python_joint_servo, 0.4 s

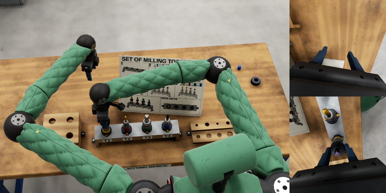R joints 98 -12 -88 93 -82 89 -166, 500 407 981, 0 0 -100, -100 -2 0, 45. L joints 110 61 -111 95 -81 85 108, 802 478 952, 0 0 -100, 97 -23 0, 65. Torso joints 566. Base. Camera -387 272 2426, 57 -3 -82, -5 -100 0
right.servo_j([1.719, -0.213, -1.538, 1.622, -1.435, 1.561, -2.891])
right.gripper.move(0.045)
left.servo_j([1.917, 1.071, -1.937, 1.657, -1.421, 1.488, 1.888])
left.gripper.move(0.065)
torso.move(0.566)
base.move(0.000, 0.000, 0.000)

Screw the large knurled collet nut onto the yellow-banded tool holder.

right.servo_j([1.709, -0.214, -1.549, 1.624, -1.445, 1.552, -2.890])
right.gripper.move(0.035)
